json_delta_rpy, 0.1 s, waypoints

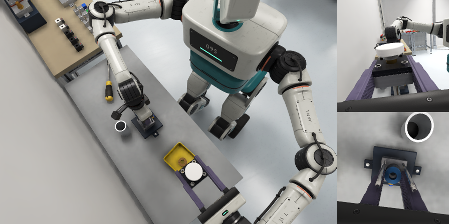R 460 -91 68, 0 0 -100, -21 -98 0, 35. L 520 199 281, -20 -98 0, -98 20 1, 60. Base. Camera 592 265 961, -23 -31 -92, -66 75 -9

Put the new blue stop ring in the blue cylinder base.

{"right": {"position": {"x": -0.3, "y": -0.1, "z": -15.5}, "rotation": {"roll": 0.2, "pitch": -0.3, "yaw": 0.5}, "grip": 0.23}, "left": {"position": {"x": -0.5, "y": -0.1, "z": 1.6}, "rotation": {"roll": 0.2, "pitch": -0.1, "yaw": -0.7}, "grip": 0.39}}
